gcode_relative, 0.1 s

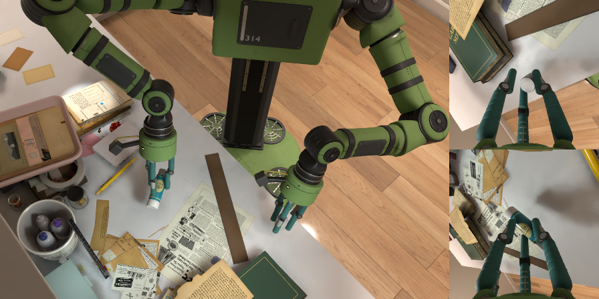R 435 -237 71, 45 0 -89, -60 -74 -30, 33. L 501 59 59, 43 -25 -87, -81 -53 -25, 33. Camera 907 -107 1024, -52 2 -85, -6 100 6

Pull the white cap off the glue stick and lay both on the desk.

T1 G91 G1 X2.5 Y-1.6 Z-9.0 A-1.4 B-1.2 C1.3 S0.0
T2 G91 G1 X0.9 Y0.5 Z-6.2 A0.1 B0.0 C0.2 S0.0
